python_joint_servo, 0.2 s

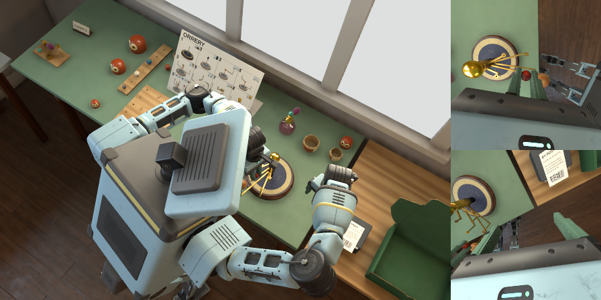R joints -3 133 31 106 127 -79 33, 447 -340 301, -1 0 -100, 0 -100 0, 110. L joints 110 2 -72 101 -91 96 6, 375 -101 234, -1 -22 -98, -100 3 0, 18. Torso joints 437. Base. Camera -150 -503 1635, 32 35 -88, 76 -65 2
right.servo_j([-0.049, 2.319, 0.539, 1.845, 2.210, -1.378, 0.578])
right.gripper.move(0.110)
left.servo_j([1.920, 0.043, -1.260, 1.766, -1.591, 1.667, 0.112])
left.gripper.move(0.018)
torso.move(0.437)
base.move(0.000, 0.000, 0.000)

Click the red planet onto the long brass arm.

left.servo_j([1.885, 0.012, -1.302, 1.734, -1.646, 1.622, 0.104])
left.gripper.move(0.000)
